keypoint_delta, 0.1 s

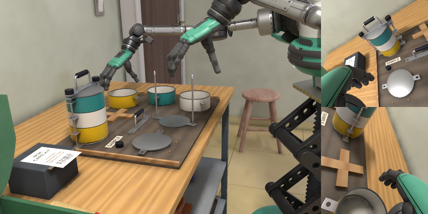R -166 333 1237, 1 100 -1, -75 0 -67, 96, tips 15 -27 114, 21 120 115, 4 121 116, -13 122 112, -28 116 93. L 81 196 848, 0 100 -1, 100 0 -1, 96, tips 15 12 123, 21 -106 124, 4 -106 125, -13 -107 122, -28 -104 102. Base. Camera 1241, -2 33 94, 100 5 0

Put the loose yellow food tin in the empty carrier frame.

R502506499t500500500i500501501m500500500r500500500l500502498 L501500500 B500500500
